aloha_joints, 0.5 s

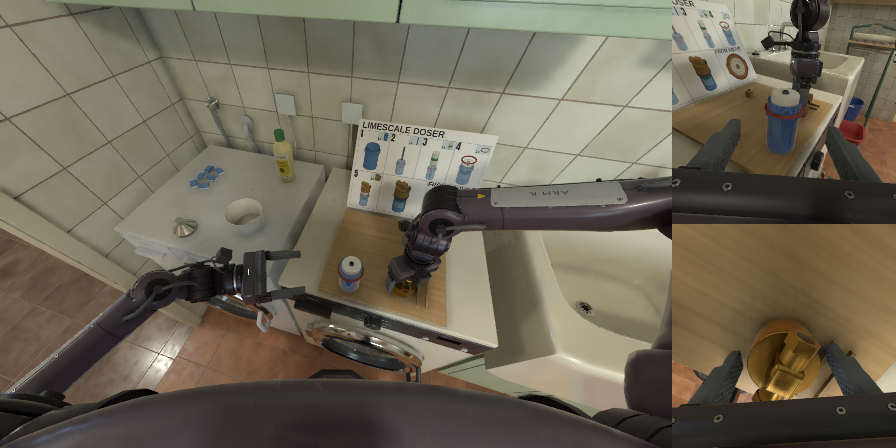R joints 102 44 -123 117 -64 -3 -39, 394 -184 41, 0 0 -100, 32 -95 0, 84. L joints -17 54 -8 119 -42 30 -150, 375 95 133, 21 -97 -14, -98 -22 0, 85. Torso joints 764. Base. Camera 131 1 620, 63 1 -78, 1 -100 0
[-0.293, 0.945, -0.131, 2.070, -0.740, 0.521, -2.624, 0.77, 1.783, 0.766, -2.154, 2.043, -1.117, -0.054, -0.675, 0.76, 0.764, 0.000, 0.000, 0.000]

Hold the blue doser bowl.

[-0.292, 0.945, -0.132, 2.069, -0.740, 0.521, -2.624, 0.77, 1.767, 0.760, -2.160, 2.036, -1.105, -0.073, -0.678, 0.51, 0.764, 0.000, 0.000, 0.000]
